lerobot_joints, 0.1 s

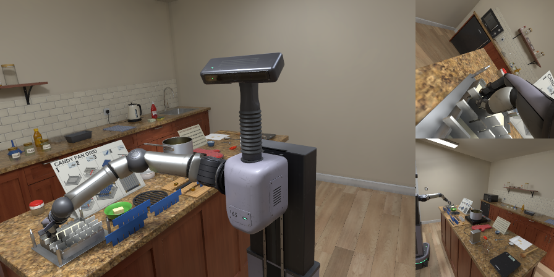R joints 114 61 32 60 -114 -58 91, 502 -613 64, -2 -19 -98, 20 -96 19, 0, tips 12 33 104, 19 43 106, 5 42 105, -8 36 47. Torso joints 828. Base. Camera 719 507 657, -67 -70 -26, -71 70 -8
{"j1.pos": 114.2, "j2.pos": 61.4, "j3.pos": 31.7, "j4.pos": 60.4, "j5.pos": -114.0, "j6.pos": -58.0, "j7.pos": 90.8, "grip.pos": 0, "thumb_x.pos": 12.2, "thumb_y.pos": 33.0, "thumb_z.pos": 103.8, "index_x.pos": 18.6, "index_y.pos": 42.8, "index_z.pos": 105.5, "middle_x.pos": 4.6, "middle_y.pos": 42.0, "middle_z.pos": 104.6, "ring_x.pos": -8.2, "ring_y.pos": 35.9, "ring_z.pos": 46.9, "t1.pos": 828.2, "forward.pos": 0.0, "left.pos": 0.0, "turn_left.pos": 0.0}

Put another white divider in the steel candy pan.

{"j1.pos": 114.9, "j2.pos": 62.2, "j3.pos": 31.7, "j4.pos": 61.0, "j5.pos": -114.2, "j6.pos": -57.1, "j7.pos": 89.8, "grip.pos": 0, "thumb_x.pos": 16.9, "thumb_y.pos": 61.8, "thumb_z.pos": 87.9, "index_x.pos": 15.6, "index_y.pos": 26.0, "index_z.pos": 97.2, "middle_x.pos": 3.0, "middle_y.pos": 26.4, "middle_z.pos": 93.8, "ring_x.pos": -8.2, "ring_y.pos": 35.9, "ring_z.pos": 46.8, "t1.pos": 828.2, "forward.pos": -0.1, "left.pos": 0.0, "turn_left.pos": 0.0}
